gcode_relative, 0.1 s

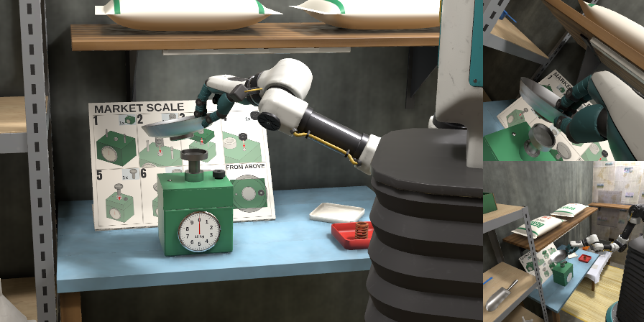R 529 -355 288, 52 -27 -81, 72 -37 59, 0, tips 15 44 123, 24 55 126, 7 54 125, -10 42 56, -22 42 51. Base. Camera 62 1148 620, 24 -94 -26, -97 -25 1

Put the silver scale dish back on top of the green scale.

G91 G1 X-6.8 Y-3.2 Z-1.3
